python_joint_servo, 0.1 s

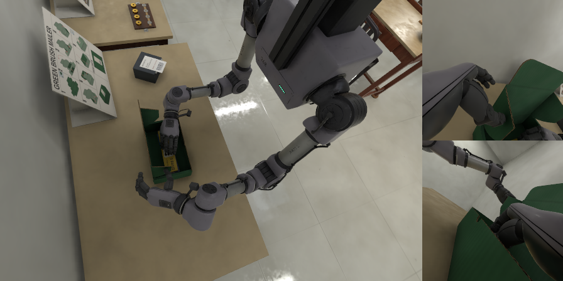R joints -3 -8 103 69 -70 -77, 450 5 835, 30 64 -71, 28 65 71, 0, tips 15 51 122, 21 57 127, 5 53 127, -11 51 122, -28 48 109. L joints 17 9 105 62 -72 20, 562 113 979, -7 -87 -49, -98 14 -11, 69, tips 14 -5 124, 24 -89 125, 5 -89 125, -15 -89 122, -37 -87 110. Torso joints 454. Base. Camera 571 309 1718, -31 -29 -91, -89 43 17
right.servo_j([-0.048, -0.144, 1.797, 1.206, -1.213, -1.342])
right.gripper.move(0.000)
right.move_thumb(0.015, 0.051, 0.122)
right.move_index(0.021, 0.057, 0.127)
right.move_middle(0.005, 0.053, 0.127)
right.move_ring(-0.011, 0.051, 0.122)
right.move_little(-0.028, 0.048, 0.109)
left.servo_j([0.291, 0.149, 1.825, 1.088, -1.248, 0.348])
left.gripper.move(0.069)
left.move_thumb(0.014, -0.005, 0.124)
left.move_index(0.024, -0.089, 0.125)
left.move_middle(0.005, -0.089, 0.125)
left.move_ring(-0.015, -0.089, 0.122)
left.move_little(-0.037, -0.087, 0.110)
torso.move(0.454)
base.move(0.000, 0.000, 0.000)

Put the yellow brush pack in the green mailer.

right.servo_j([-0.049, -0.112, 1.728, 1.334, -1.189, -1.424])
right.move_thumb(0.015, 0.049, 0.122)
right.move_index(0.020, 0.049, 0.124)
right.move_middle(0.005, 0.048, 0.124)
left.servo_j([0.286, 0.074, 1.850, 1.019, -1.301, 0.354])
left.gripper.move(0.062)
left.move_thumb(0.015, -0.010, 0.124)
left.move_index(0.024, -0.085, 0.125)
left.move_middle(0.005, -0.086, 0.125)
left.move_ring(-0.015, -0.086, 0.122)
left.move_little(-0.036, -0.085, 0.110)
torso.move(0.453)
